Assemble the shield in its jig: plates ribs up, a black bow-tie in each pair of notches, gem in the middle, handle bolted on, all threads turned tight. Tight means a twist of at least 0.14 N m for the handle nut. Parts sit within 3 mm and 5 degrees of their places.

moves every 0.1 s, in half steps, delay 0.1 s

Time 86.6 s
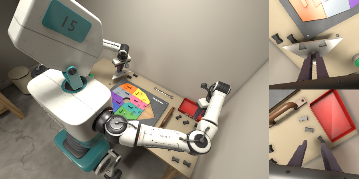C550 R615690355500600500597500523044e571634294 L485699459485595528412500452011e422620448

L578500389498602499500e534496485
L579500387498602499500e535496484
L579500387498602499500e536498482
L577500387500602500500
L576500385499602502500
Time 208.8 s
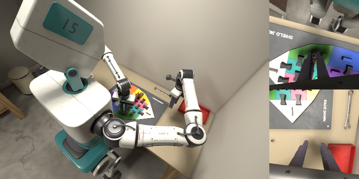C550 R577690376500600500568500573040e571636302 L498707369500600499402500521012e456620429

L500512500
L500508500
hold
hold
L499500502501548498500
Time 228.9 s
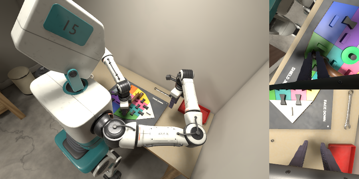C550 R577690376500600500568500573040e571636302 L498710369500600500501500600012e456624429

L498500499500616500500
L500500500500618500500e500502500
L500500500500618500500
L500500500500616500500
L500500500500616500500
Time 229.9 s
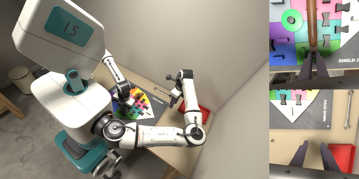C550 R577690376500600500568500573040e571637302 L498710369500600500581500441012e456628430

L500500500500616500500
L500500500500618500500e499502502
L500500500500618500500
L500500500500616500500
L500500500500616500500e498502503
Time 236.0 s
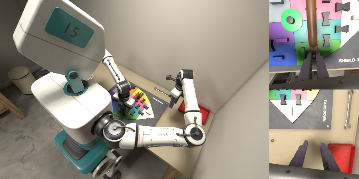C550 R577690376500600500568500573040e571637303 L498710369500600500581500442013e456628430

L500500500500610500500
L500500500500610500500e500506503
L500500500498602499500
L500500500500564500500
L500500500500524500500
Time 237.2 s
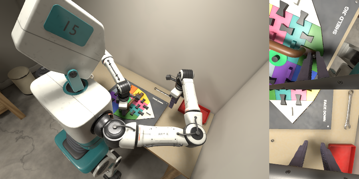C550 R577690376500600500568500573040e571636302 L498711369500600500494500400013e456630430

hold
R498500499500498500485 L500496500
R492506487500490500500 L500482500
R484512468500480500500 L499460502
R470522440500464500500 L496426505500498500500e486456505
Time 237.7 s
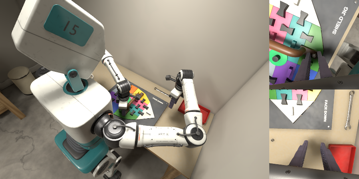C550 R577691375500600500566500575040e571637301 L498709369500600500494500400021e456629431

R457532418500448500500 L488404513500494500540
R449536404502440501500 L463412540500486500540
R446536402499438502500 L441434566500478500540
R444538401499438502500 L427466585500472500540e405480564
R446540402499438502500 L421490593500470503540e392492564
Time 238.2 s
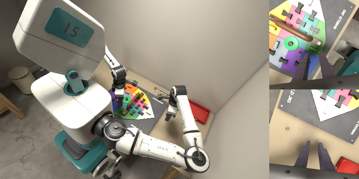C550 R566699353501600501525499597025e567639278 L490688378501600500504500400039e445618438

R449540404499440502500 L418502596500468503540e381504559
R455540416499446502500 L417504595500468503500e376510549
R467536440497462500500 L417502595500468503500e370512537
R482528467497478500500 L417502595500468503500e364516525
R494516485499490502500 L418502596500468503500e362518511
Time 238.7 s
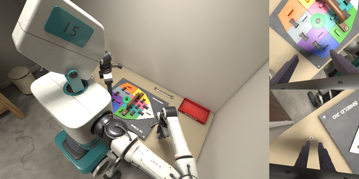C550 R553709330501600501475499597025e554636255 L469687403501600500533500405100e411619452

L419504595500468503500
L420506590502470501500
L425508584502472501500
L446514562500478503500
L468518539500486503500
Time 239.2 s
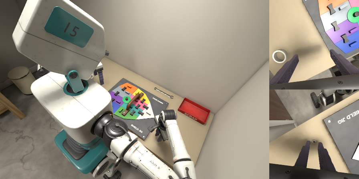C550 R552711328500600500471500596025e553635253 L447687427501600500558499418100e375625451

L487514518
L495506506
hold
hold
R500522500
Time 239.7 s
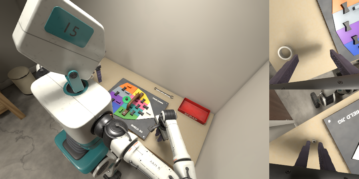C550 R552711328500600500471500596025e553636253 L443690432500600500563500422100e370628449

R500542500
R502546501500498500500
R502540501
R500524500
hold
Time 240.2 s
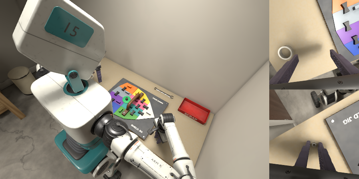C550 R553721328500600500470500595025e555637255 L443690432500600500563500422100e370628449

hold
R500500500500500500475
hold
hold
hold
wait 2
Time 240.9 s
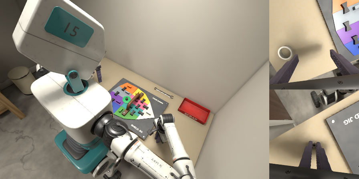C550 R552721328500600500470500595013e555637255 L443690432500600500563500422100e370628449

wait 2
R500482500
R500458500
R500424500
R499400504
R493392522500498500500
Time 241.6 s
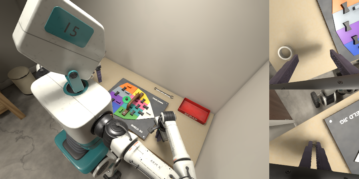C550 R553712328500600501470500595012e553635254 L443690432500600500563500422100e370628449

R487400548499494502500
R479432582499490502500
R473466607499488502500e570510630
R469490619500486500500e558506643
R467498620501486498500e541502643
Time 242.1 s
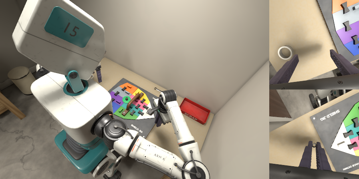C550 R548691344500600500464500593012e565637273 L443690432500600500563500422100e370628449

R466500619501486498500
R467500620502486501500
R466502622502484501500
R466502622503484500500
R467500620503486500500
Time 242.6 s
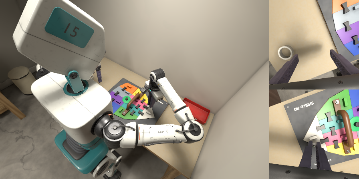C550 R539691377500600499451501587012e570638311 L443690432500600500563500422100e370628449

R469502619503486500500
R472514614503486500500
R473528602503488500500
R481550576503492500500
R491566546503496500500
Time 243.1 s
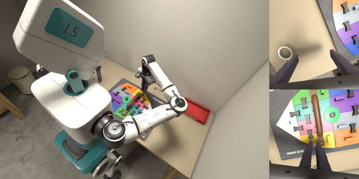C550 R531693407500600499441501580012e561639340 L443690432500600500563500422100e370628449

R497564520504498501500
R500548507
R500526500
R500508500500500500500
hold
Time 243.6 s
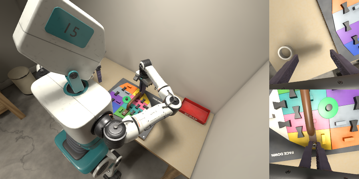C550 R529706414500600500439500579012e558645344 L443690432500600500563500422100e370628449

hold
R501506498
R501512498
R500514500
R502512501
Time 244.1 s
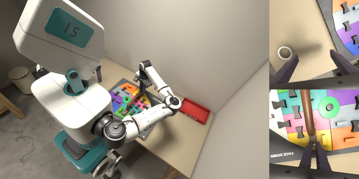C550 R529708413500600500439500579012e558645344 L443690432500600500563500422100e370628449

R500508500
hold
hold
R500500500500546500500
R500500500500594500500
R500500500500612500500
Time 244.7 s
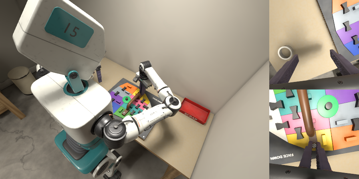C550 R529709414500600500450500587012e558646344 L443690432500600500563500422100e370628449

R500500500500612500500
R500500500500612500500
R500500500500612500500
R500500500500614500500
R500500500500614500500
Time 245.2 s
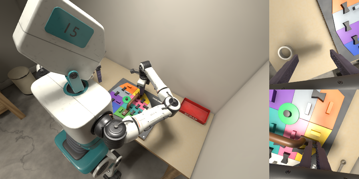C550 R529709413500600500550500587012e558648344 L443690432500600500563500422100e370628449

R500500500500612500500
R500500500500612500500
R500500500500614500500
R500500500500614500500
R500500500500612500500
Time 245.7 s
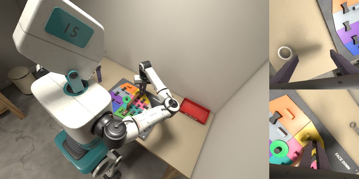C550 R529709413500600500600500499012e557651344 L443690432500600500563500422100e370628449

R500500500500612500500
R500500500500612500500
R500500500500614500500
R500500500500614500500
R500500500500612500500
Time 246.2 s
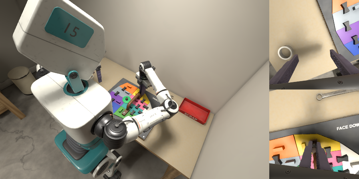C550 R529710413500600500548500412012e556653344 L443690432500600500563500422100e370628449

R500500500500612500500
R500500500500612500500
R500500500500614500500
R500500500500606500500
R500500500500566500500
